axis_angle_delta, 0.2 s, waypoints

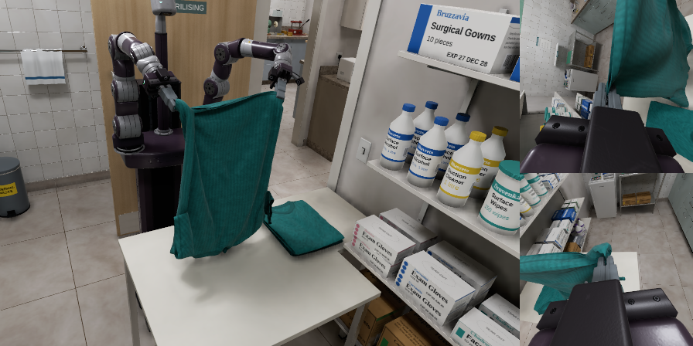R 532 -138 1442, 86 18 -48, 21 -98 0, 3. L 534 241 1445, 73 -47 -51, -57 0 -82, 7. Base. Camera 1545 -474 1815, -73 48 -48, 50 86 10

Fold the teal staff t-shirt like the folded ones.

right position: 0.0 0.0 0.0; rotation: 0.13 -0.77 0.62 0.1; gripper: 0.0
left position: 0.0 0.0 0.0; gripper: 0.7
base: 0.0 0.0 0.0
